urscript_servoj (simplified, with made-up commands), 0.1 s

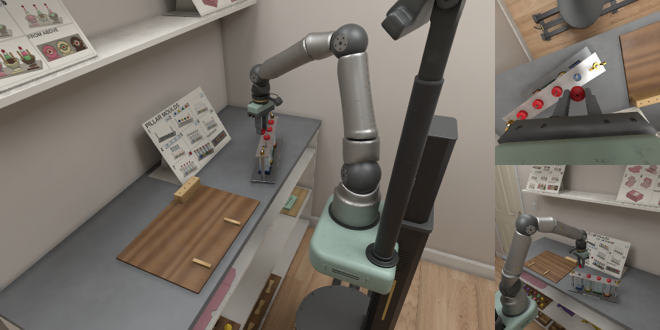R joints 56 18 37 107 -13 59 1, 455 -195 1032, 0 0 -100, 26 97 0, 28. Torso joints 508. Camera -29 874 1671, 38 -73 -57, -90 -43 -5
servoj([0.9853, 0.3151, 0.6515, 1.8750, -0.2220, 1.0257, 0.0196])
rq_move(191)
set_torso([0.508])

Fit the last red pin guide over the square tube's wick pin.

servoj([0.9952, 0.2968, 0.6526, 1.9064, -0.2119, 1.0082, 0.0117])
rq_move(255)
